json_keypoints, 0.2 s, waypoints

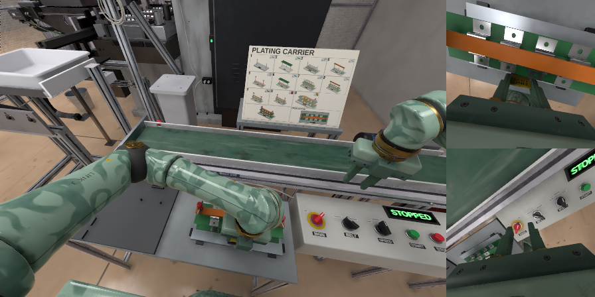R 446 -303 993, 0 0 -100, -34 -94 0, 31. L 290 -5 863, 0 13 -99, 0 -99 -13, 39. Base. Head 9 46. Camera 146 13 1374, 69 11 -72, 16 -99 0
{"right": {"points": [445.5, -303.2, 1113.3, 454.3, -278.9, 993.4, 437.3, -326.8, 993.2]}, "left": {"points": [290.4, -21.1, 981.6, 290.5, -34.4, 858.8, 290.5, 24.0, 866.6]}, "base": [0.0, 0.0, 0.000], "head": [0.162, 0.801]}

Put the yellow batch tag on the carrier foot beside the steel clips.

{"right": {"points": [445.5, -302.9, 1113.3, 454.3, -278.6, 993.4, 437.3, -326.5, 993.2]}, "left": {"points": [291.9, -20.7, 978.1, 292.0, -29.3, 856.0, 292.0, 19.2, 862.3]}}
